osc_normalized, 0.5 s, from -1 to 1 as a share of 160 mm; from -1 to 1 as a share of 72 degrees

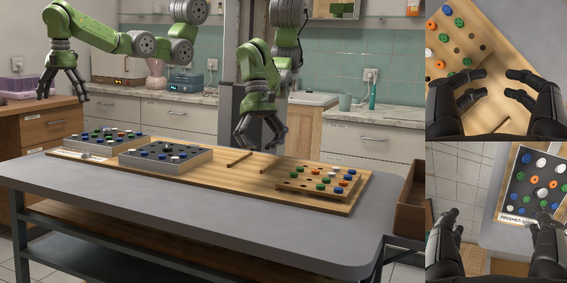R 581 -365 171, 0 0 -100, -26 97 0, 126, tips 18 -74 147, 18 74 147, -18 74 147, -18 -74 147. L 572 320 95, 27 26 -93, 71 -70 1, 28, tips 18 22 131, 18 -22 131, -18 -22 131, -18 22 131. Base. Camera 1612 719 390, -86 -45 -24, -47 88 3

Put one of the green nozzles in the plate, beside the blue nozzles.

[0.001, 0.002, 0.000, 0.000, 0.000, 0.000, -1.00, 0.000, 0.000, 0.000, 0.000, 0.000, 0.000, 0.000, 0.000, 0.000, 0.000, 0.000, 0.000, -0.073, 0.505, -0.169, 0.000, 0.000, 0.000, 0.55, 0.000, 0.000, 0.000, 0.000, 0.000, 0.000, 0.000, 0.000, 0.000, 0.000, 0.000, 0.000, 0.000, 0.000, 0.000]
